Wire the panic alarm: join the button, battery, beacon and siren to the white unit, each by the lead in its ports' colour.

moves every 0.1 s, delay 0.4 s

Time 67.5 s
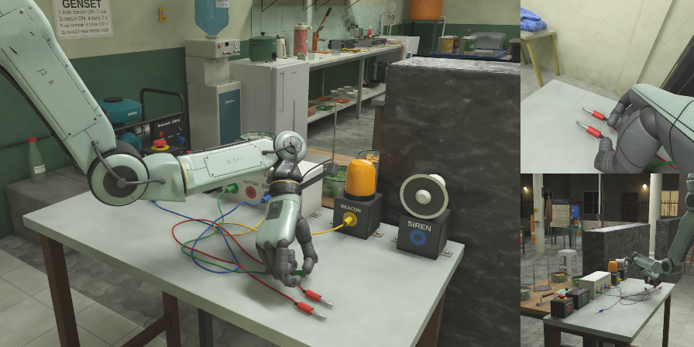C520 R520621437533592479445501417012t522535628i523578630m508552589r487548580e435567440

R507506505503502499500
R507502506505501497500
R505502505506500496500
R503504503506500495500
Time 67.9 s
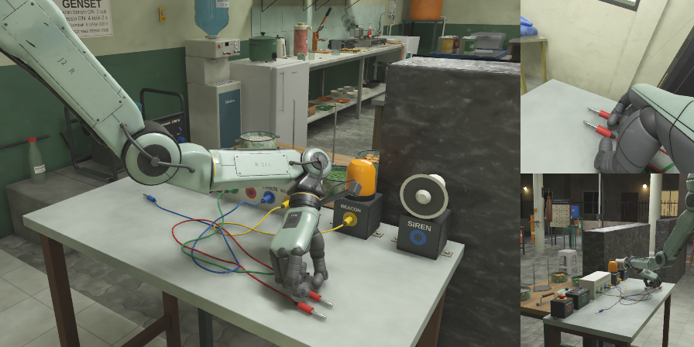C520 R523627435521593470441488421012t522535628i523578630m508552589r487548580e449559444

R501504501504500497500
hold
hold
R500502500500500500500t500502501i500497500
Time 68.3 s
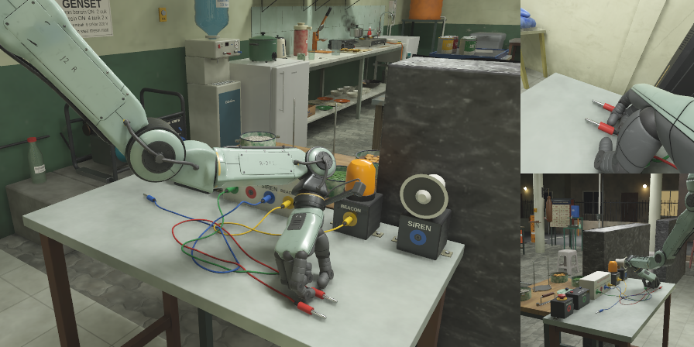C520 R526628437525594476439496421012t522535628i523578630m508552589r487548580e451558445

Rt500504501i500495500
hold
R499503499i500495500
Ri501495500
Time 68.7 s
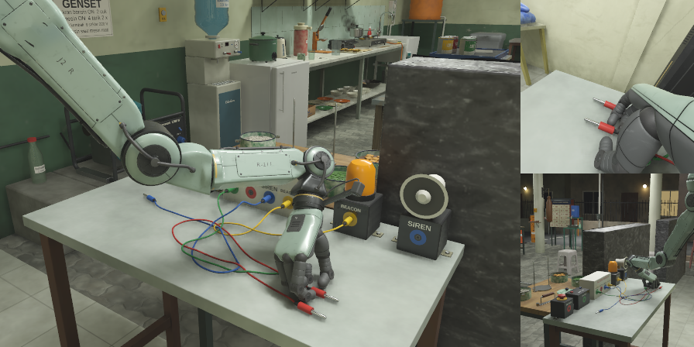C520 R527629437527594479439500421011t522535628i523578630m508552589r487548580e449559444

Rt500501500i501495500
Rt500502500i501495500
Rt500503500i499500500
Rt500504499i500496498
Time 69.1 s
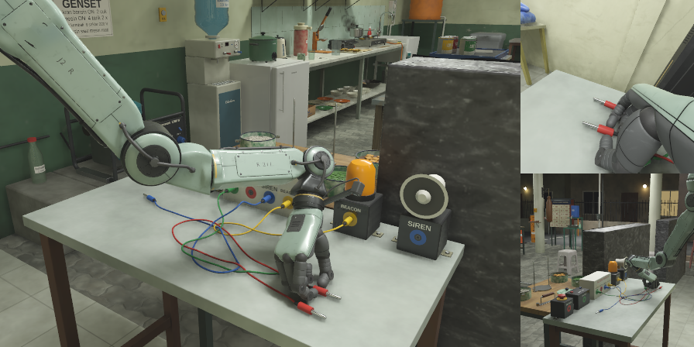C520 R527629438527594479439500421005t522539628i524572630m508552589r487548580e449559444

R499501500t502514493i503486491m500500497r500500497
R499492500500499499500t503523487i505477485m500500496r500500496
R499481501501497497500t503524486i504478484
R495475504502493496500t503522488i503480488m500500496r500500497
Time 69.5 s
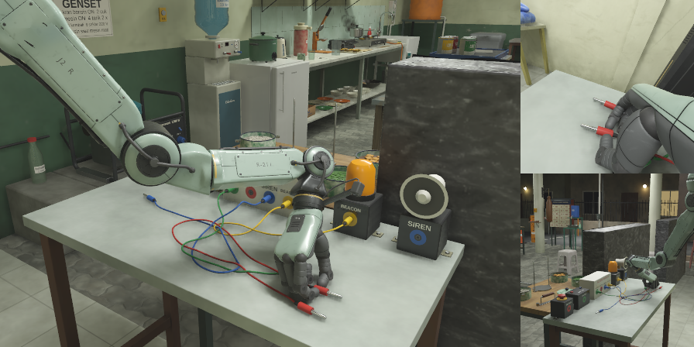C520 R527629437527594479439500421002t523540628i524569630m508552589r487548580e449559444

R492474508502490495500t502518491i502484491m500500496r500500497
R486478518501485495500t503520489i504481489m500500496r500500497
R479487531499479498500t503523487i504479487m500500496r500501497
R473494540498476500500t503526484i504477484m500500496r500501497
